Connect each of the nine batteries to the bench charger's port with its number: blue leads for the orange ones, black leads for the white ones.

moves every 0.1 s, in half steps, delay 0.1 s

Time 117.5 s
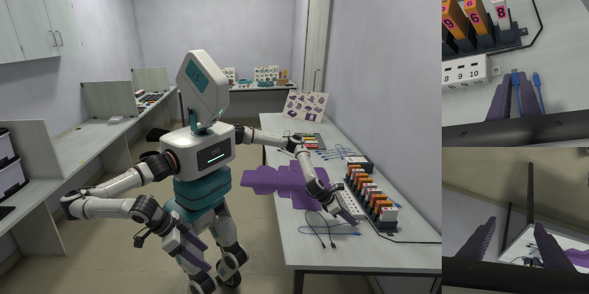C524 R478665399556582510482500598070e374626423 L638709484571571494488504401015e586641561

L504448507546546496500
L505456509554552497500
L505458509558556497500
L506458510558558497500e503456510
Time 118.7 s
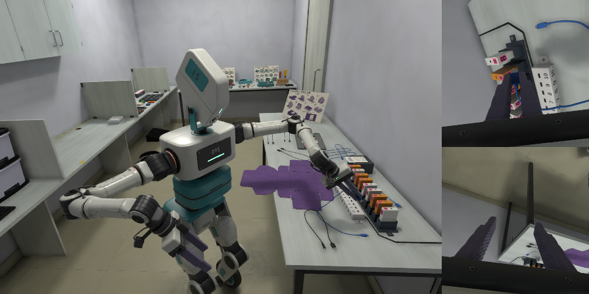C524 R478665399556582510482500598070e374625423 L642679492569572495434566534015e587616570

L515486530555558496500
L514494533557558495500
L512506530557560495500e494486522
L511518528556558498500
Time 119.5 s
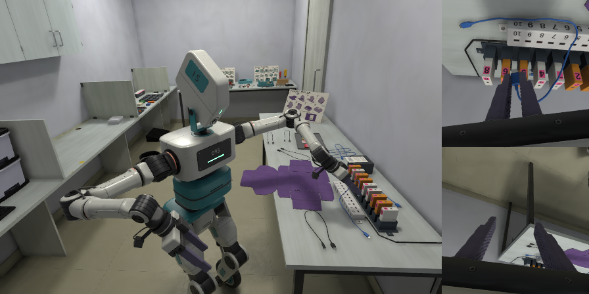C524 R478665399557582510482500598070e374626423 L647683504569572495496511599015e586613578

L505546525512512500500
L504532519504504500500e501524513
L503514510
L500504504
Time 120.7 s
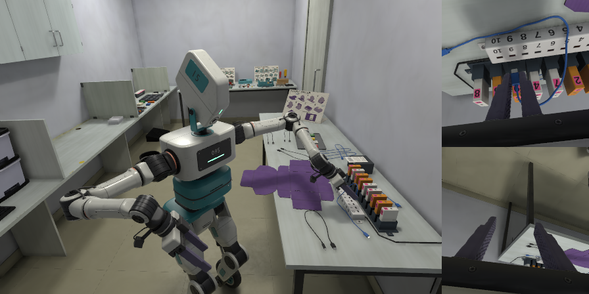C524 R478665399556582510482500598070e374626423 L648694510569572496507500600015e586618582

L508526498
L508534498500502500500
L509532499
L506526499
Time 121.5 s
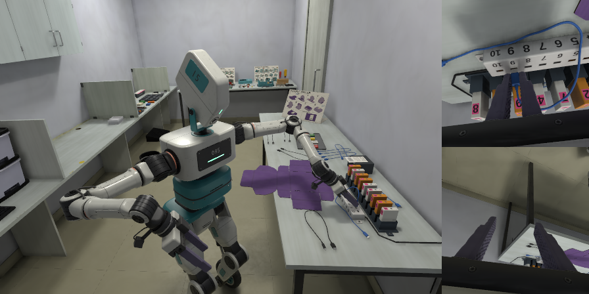C524 R478665399556582510482500598070e374626423 L651704510569572494508500600015e587622579

L500522500
L501532502
L501536502499502503500
L501532502
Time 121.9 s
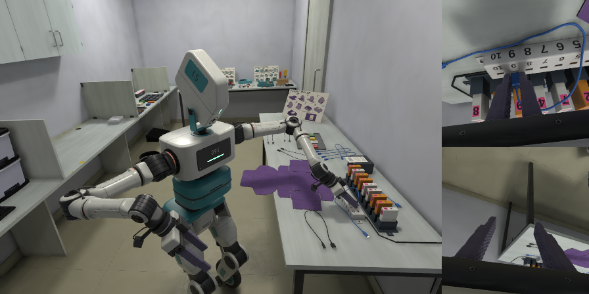C524 R478665399557582510482500598070e374626423 L651706510570571494508500600015e587624578

L501520502
L501510502
L501502502
L500494500
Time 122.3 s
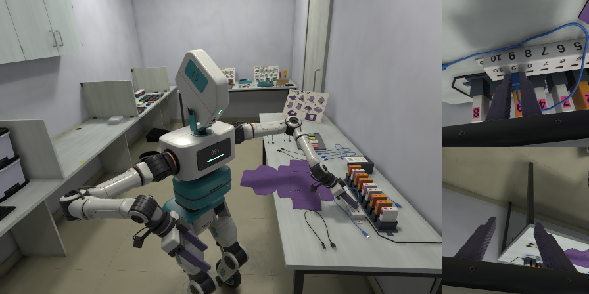C524 R478665399557582510482500598070e374626423 L651706510570571494509500600015e587624579

hold
L500494500
hold
hold
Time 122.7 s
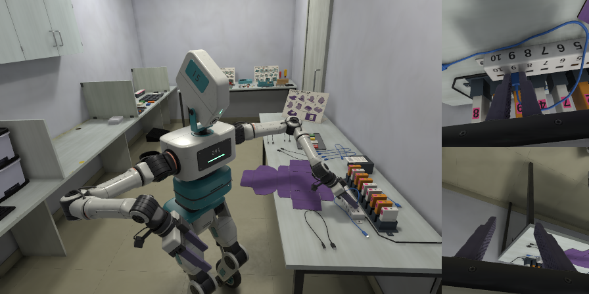C524 R478665399556582510482500598070e374626423 L651706510568573494509500600015e587623579

hold
hold
hold
hold
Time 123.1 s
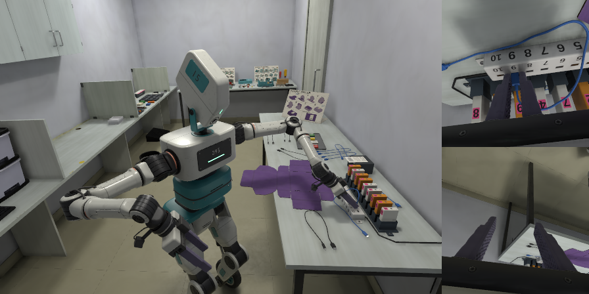C524 R479665399556582510482500598070e374626423 L651706510568573494509500600015e587623579

hold
hold
hold
hold
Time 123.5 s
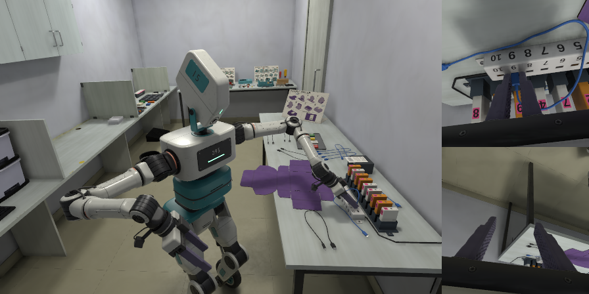C524 R479665399556582510482500598070e374626423 L651706510568573494509500600015e587623579

hold
hold
hold
hold
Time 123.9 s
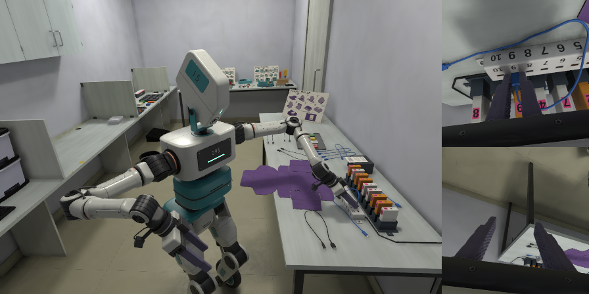C524 R479665399556582510482500598070e374626423 L651706510568573494509500600015e587623579

hold
hold
hold
hold
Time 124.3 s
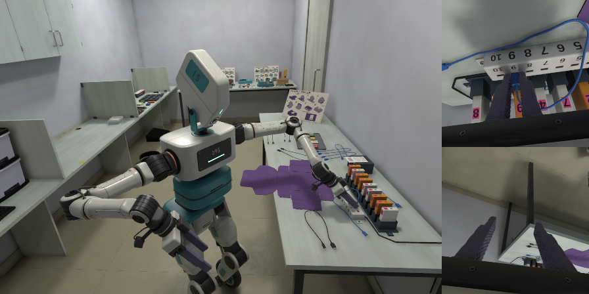C524 R479665399556582510482500598070e374626423 L651706510568573494509500600015e587623579

hold
hold
hold
hold
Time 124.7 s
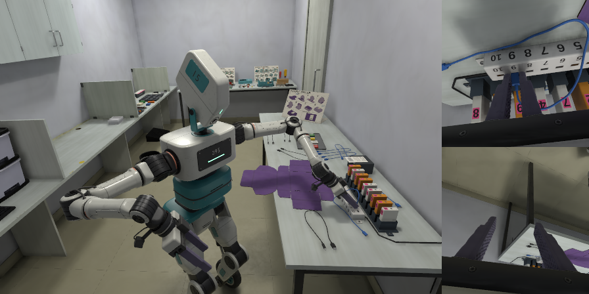C524 R479665399556582510482500598070e374626423 L651706510568573494509500600015e587623579

hold
L500496500
L500500500
L500508500
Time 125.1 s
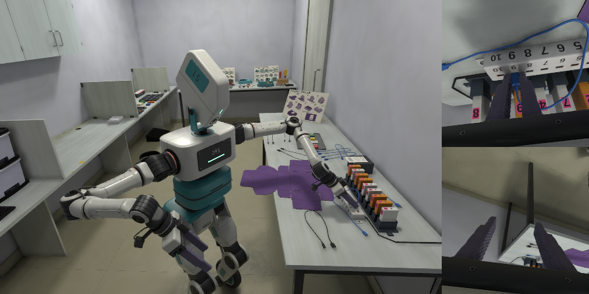C524 R479665399556582510482500598070e374626423 L651706510568573494509500600015e587623579

L500516500
L500520500500502500500
L500522500499502503510
L500518500499502503506
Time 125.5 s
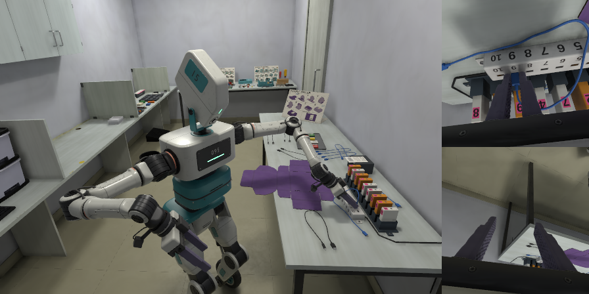C524 R478665399557582510482500598070e374626423 L651706510570572493509500600015e587624579

L500512500
L502504499
L498492501
L494488501
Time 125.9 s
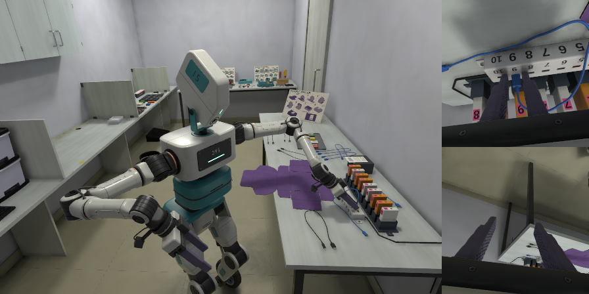C524 R478665399556582510482500598070e374626423 L651707509569572493509501600025e587624579

L492488502
L485480502
L476470502501500502504
L469456502499498503500
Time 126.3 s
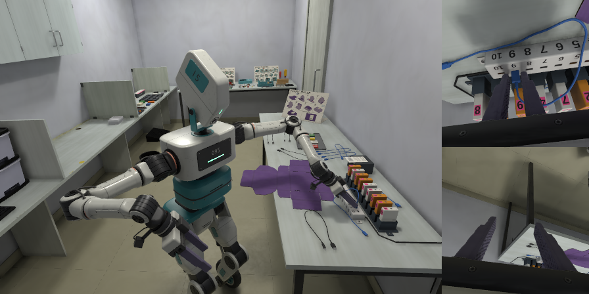C524 R478665399556582510482500598070e374626423 L649703510569572493510501600021e586623581

L468446497497496502500e495476515
L481436488489492504500e495476512
L498430473479484512500e497474502
L523424455465476520500
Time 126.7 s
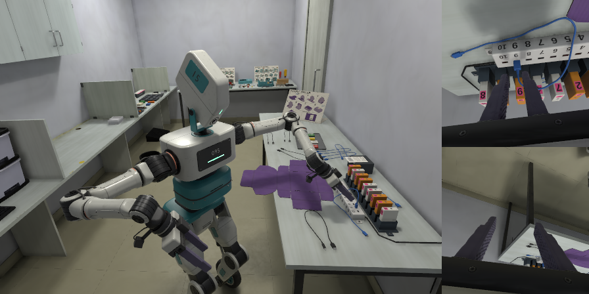C524 R478665399556582510482500598070e374626423 L643692509568573492507505600025e585619585

L540422438457468525500
L549428433451460531500
L548442431448456534537
L539462436449454536500
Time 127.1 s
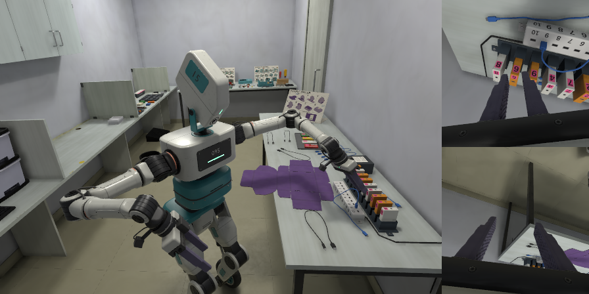C524 R478665399556582510482500598070e374626423 L651675497556581483479534592025e586614578

L532484443448452539500
L521504451450452542500
L507520459453450543500
L493540467457450545500
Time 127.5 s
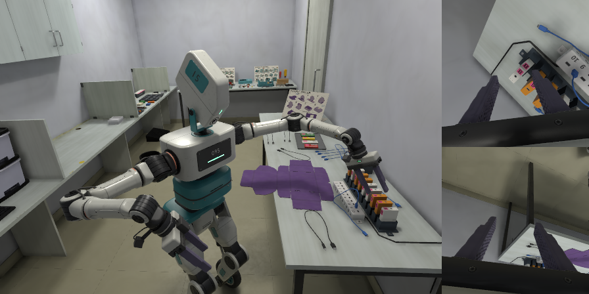C524 R478665399556582510482500598070e374626423 L658671484539586468437551559062e587616567

L481558474461450548500
L470580480464452550500
L463596487466454549500
L463598491473460545500
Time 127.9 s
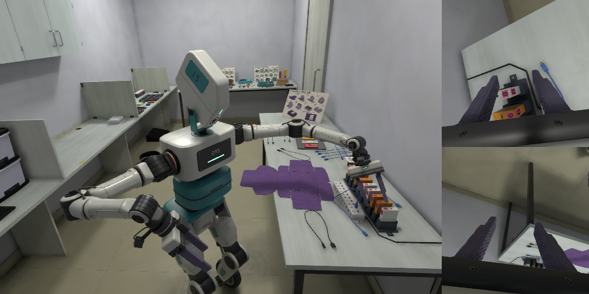C524 R478665399556582510482500598070e374626423 L654683478522585453407532515062e588624565

L465586495479468540500
L472562495485478527500e499528510
L483538498491486517500
L491518501495494507500
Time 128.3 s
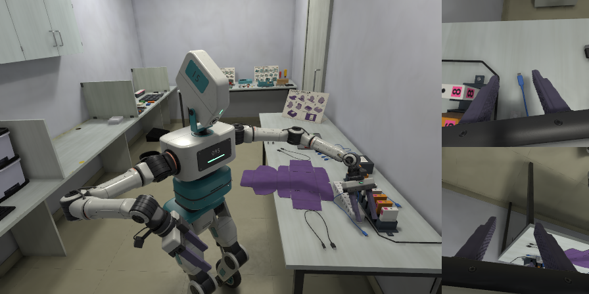C524 R478665399556582510482500598070e374627423 L646702476511581443401502485062e588634568

hold
hold
hold
L501508497500500500464
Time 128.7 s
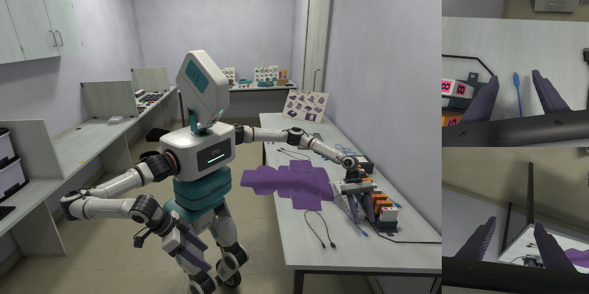C524 R478665399556582510482500598070e374626423 L645704476510581442401500483062e587635569

L501520495500498500500
L502532492
L503538489498496501500
L503538489
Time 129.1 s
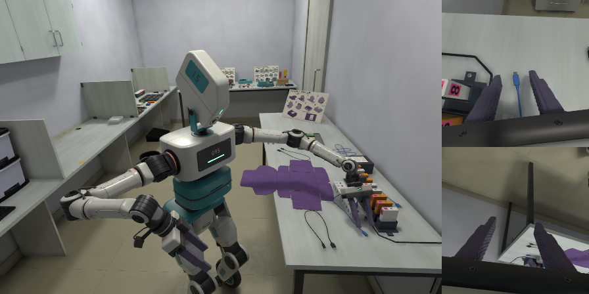C524 R478665399556582510482500598070e374626423 L646710474510580441402499482029e587638566

L504536495499498498500
L501528497
L500518500
L500510500
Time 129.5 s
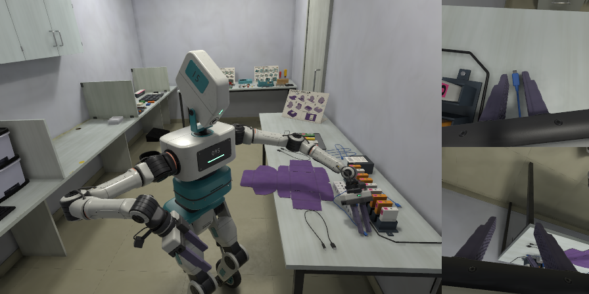C524 R478665399556582510482500598070e374626423 L646716473511580441402500481026e587641564

hold
L500502500500500500474
hold
hold
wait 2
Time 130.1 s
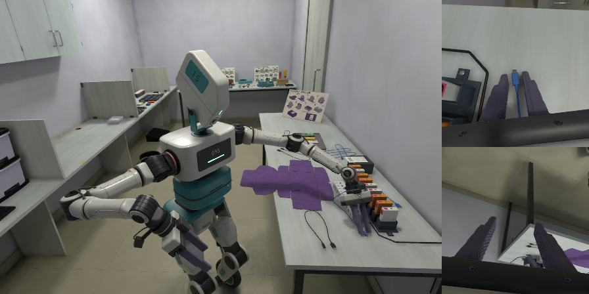C524 R478665399556582510482500598070e374626423 L646716474511580441402500481026e586642564

hold
hold
hold
hold
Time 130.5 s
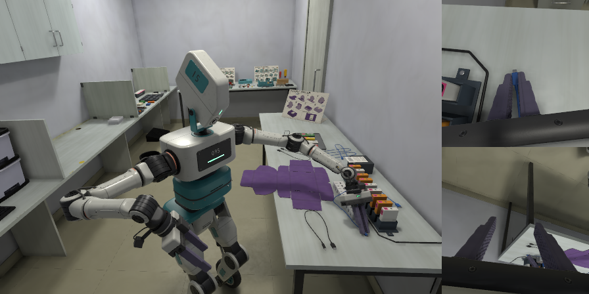C524 R478665399557582510482500598070e374626423 L646716474511580441402500481011e586642564

hold
L497494495
L491484489
L483464482
L473450474
L461442460
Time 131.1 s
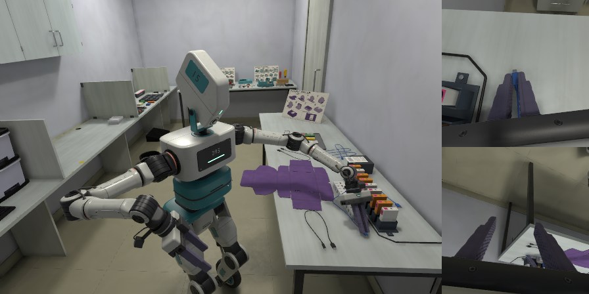C524 R478665399556582510482500598070e374626423 L644713471512580441402500481011e587639565

L447444447
L436448437
L428452431
L426456427e500462463
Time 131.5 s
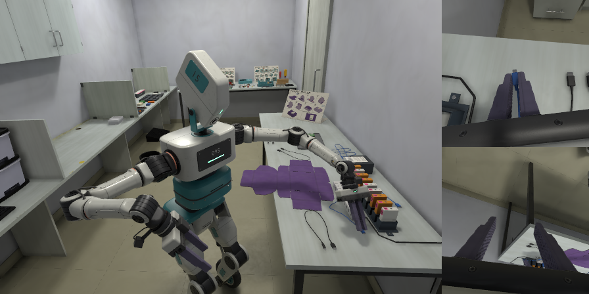C524 R478665399556582510482500598070e374626422 L633701460512580441402500481011e588632564

L426458427
L427458429
L432458438
L455454461
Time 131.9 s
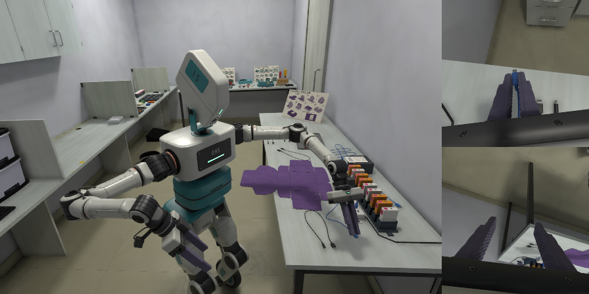C524 R478665399556582510482500598070e374626423 L617691444512580441402500481011e587624555

L482450489500502500500
L514448524504508491500
L542448554509514479500
L559448570515524466500
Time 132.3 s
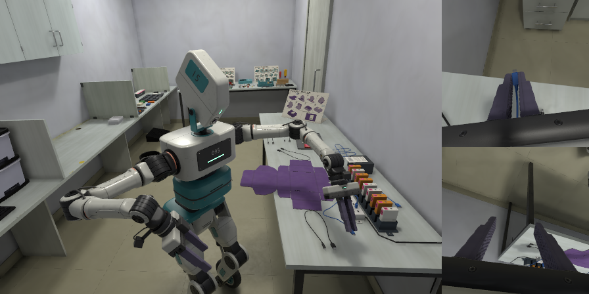C524 R478665399556582510482500598070e374626423 L613680442513580442401504483011e586619554

L563450574520532454500
L566452575528538445500
L566452575533542442500e495464535
L565450573538542441500e493462532
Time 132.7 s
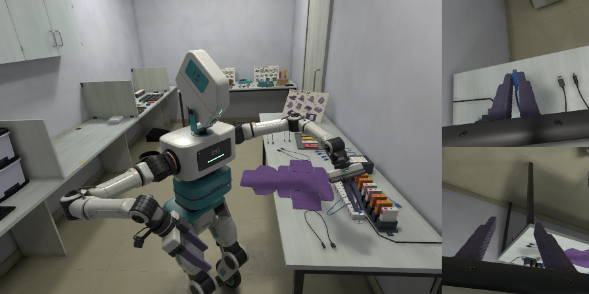C524 R478665399557582510482500598070e374626423 L626669458528582450407537509011e587613564

L566450575542542444500
L566456575548542447500
L565464573549542449500
L568484570553540451500
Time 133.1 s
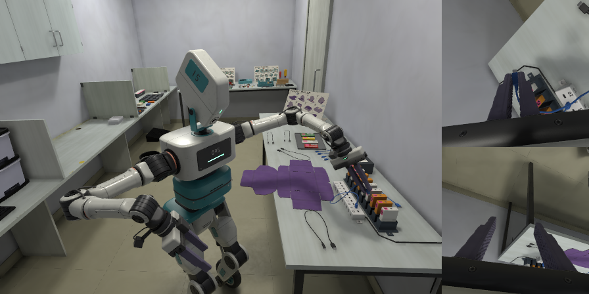C524 R478665399557582510482500598070e374626423 L640659474548579463439561551011e585606571

L567506565557538454500
L568530562560536456500e499500503
L569546560562534460500e501504495
L570554557561532465500
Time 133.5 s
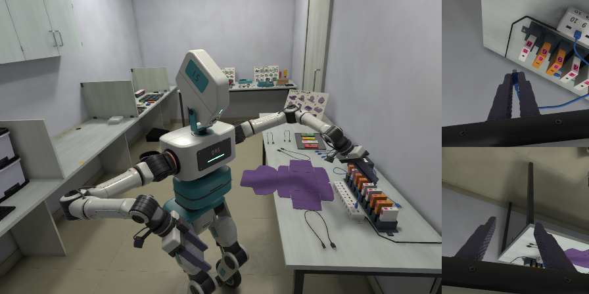C524 R478665399556582510482500598070e374626423 L655659489566572478480545587011e585606574

L570558557555528471500e509532495
L563556554543520478500e509536499
L555550547529512486500
L538536534515506494500
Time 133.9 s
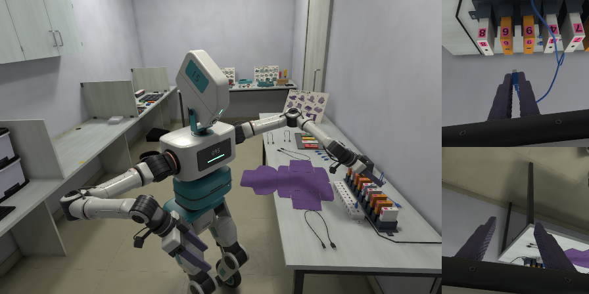C524 R478665399556582510482500598070e374626423 L670672502578562491506507600011e586611574

L524524521
L512510509e502514503
L504504502
hold
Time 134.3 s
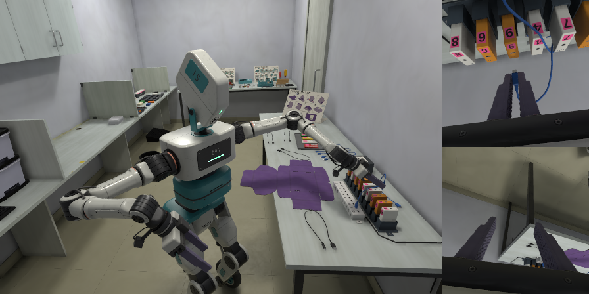C524 R478665399556582510482500598070e374626423 L676677507579561493509500600011e587615574

hold
L498508501
L498518501501500497500
L498530501
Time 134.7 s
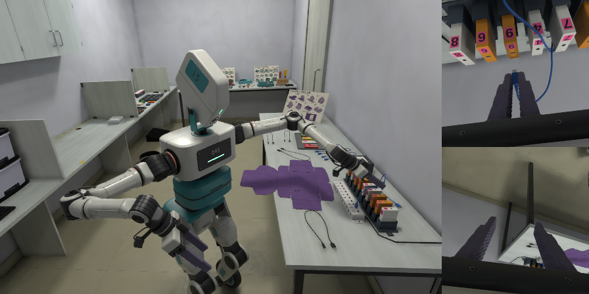C524 R478665399556582510482500598070e374626423 L676678507579561493509500600011e587616574

L498534501
L498530501
L498520501
L498516501
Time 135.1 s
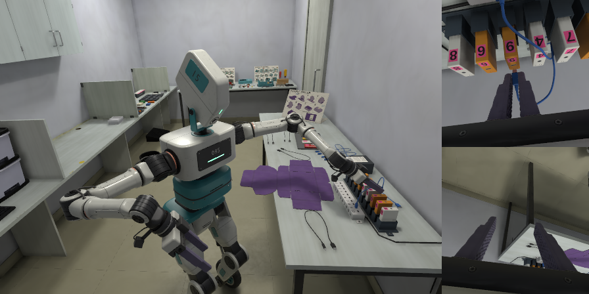C524 R478665399556582510482500598070e374626423 L676684507580560493509500600011e587618573

L500516500
L500522500
L500530500
L500538500
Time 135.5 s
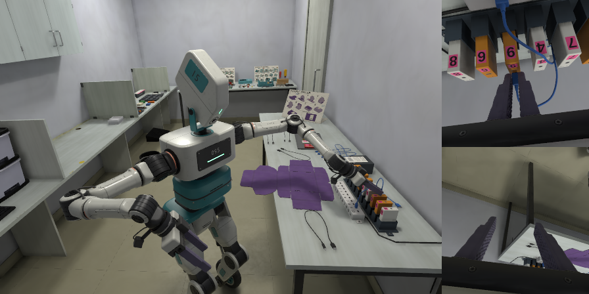C524 R478665399557582510482500598070e374626423 L676687507581559493509500600011e587619573

L501540502
L499526503
L500516504
L500506504
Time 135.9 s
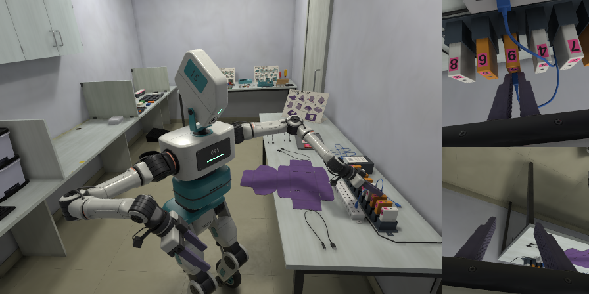C524 R478665399557582510482500598070e374626423 L676688507581558493509500600011e587620572

L499498503
L501496502
L500496500
hold
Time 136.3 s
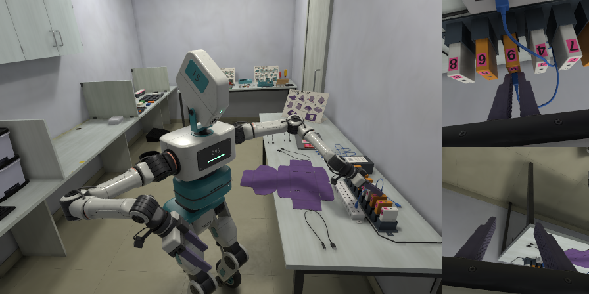C524 R478665399556582510482500598070e374626423 L676688507580560493509500600011e587620573

L500496500
L500496500500498500510
L500498500500498500507
hold
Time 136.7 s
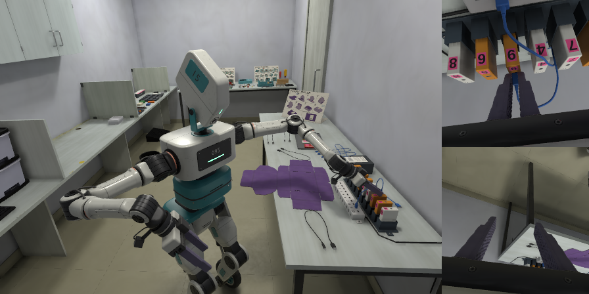C524 R478665399556582510482500598070e374626423 L676688507579560494508500600011e587619573

hold
hold
hold
L497500499500502500500
L491496501
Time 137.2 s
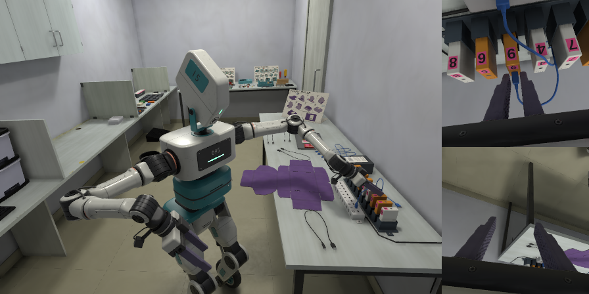C524 R478665399556582510482500598070e374626423 L676687507580560494508500600018e587619572

L485488502500500500504
L476476502
L465464504
L456456500497498502500
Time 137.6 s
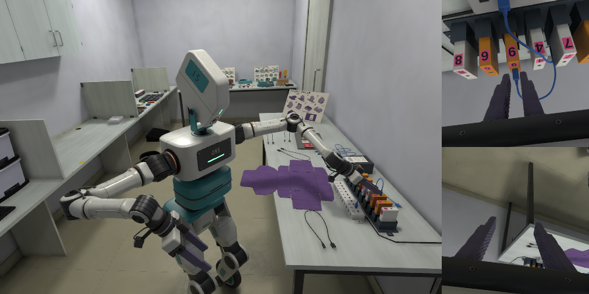C524 R478665399556582510482500598070e374626423 L671684508580560493508500600022e587618575

L448448493491496508500
L440440479478492517500
L433434467466486529500e490470519
L428436451454480540500e492470507
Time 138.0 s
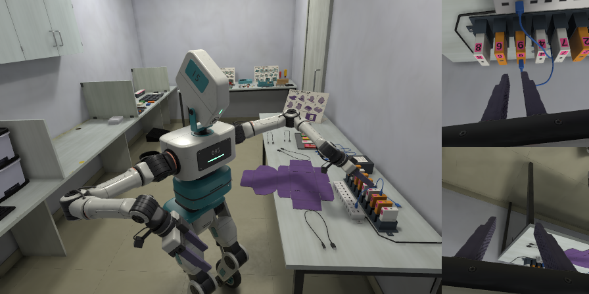C524 R478665399556582510482500598070e374626423 L659671505574566489504513599022e585614582

L425444442447474549500
L425464437445470552500
L424486435447468553540
L425512437451466556500
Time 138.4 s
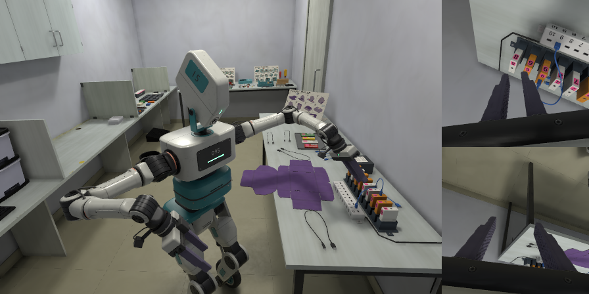C524 R478665399556582510482500598070e374626423 L643661492552581472473546585022e584609582

L426528439452464557500
L427542441455462558500e504520500
L430552443458460556500
L434570445463462556500
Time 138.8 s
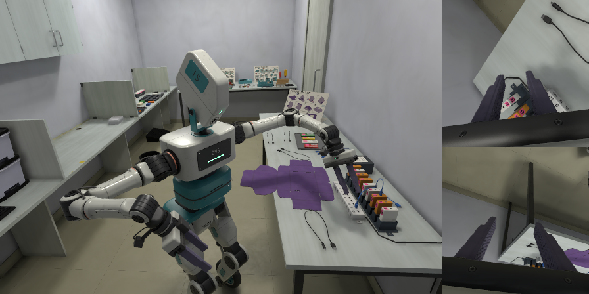C524 R478665399557582510482500598070e374626423 L625670477524584452427548548061e585614581

L438584448466464554500
L443598452470464552500
L446602455472466548500
L452596461478470542500
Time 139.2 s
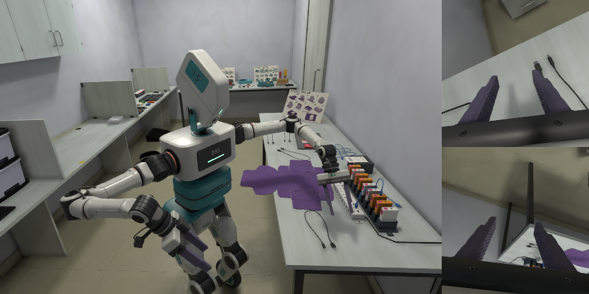C524 R478665399556582510482500598070e374626423 L613687467508579439405525519062e586622580

L461582467481476536500e503536485
L474558478487484526500
L486536487491490517500
L492516493495494507500
